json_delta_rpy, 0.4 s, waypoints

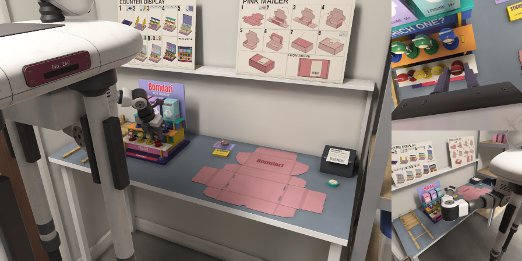R 698 122 114, 42 0 -91, 1 -100 0, 32. Base. Camera -387 -658 737, 80 43 -41, 46 -89 -4

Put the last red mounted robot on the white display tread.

{"arm": {"position": {"x": 3.5, "y": 0.6, "z": -1.4}, "rotation": {"roll": 0.0, "pitch": 0.1, "yaw": -0.2}, "grip": 0.27}, "base": {"forward": -0.2, "left": 0.0, "turn_left": 0.0}}
